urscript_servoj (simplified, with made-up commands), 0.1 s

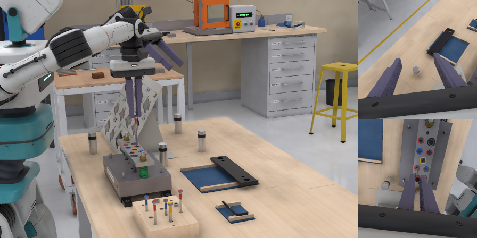R joints 116 29 -97 98 -67 92 -39, 431 -101 224, 0 0 -100, -95 -30 0, 10. L joints 93 61 -65 114 81 -69 -153, 555 192 322, 67 -37 -64, -48 -88 0, 72. Torso joints 377. Base. Camera 557 -1681 636, 0 96 -27, 100 -1 -3
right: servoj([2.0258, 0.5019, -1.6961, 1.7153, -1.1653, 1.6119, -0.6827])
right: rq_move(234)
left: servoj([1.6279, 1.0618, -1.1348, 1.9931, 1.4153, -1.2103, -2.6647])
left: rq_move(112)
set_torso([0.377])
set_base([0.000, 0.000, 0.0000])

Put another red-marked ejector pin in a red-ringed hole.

right: servoj([2.0211, 0.5005, -1.6981, 1.7115, -1.1699, 1.6095, -0.6863])
right: rq_move(255)
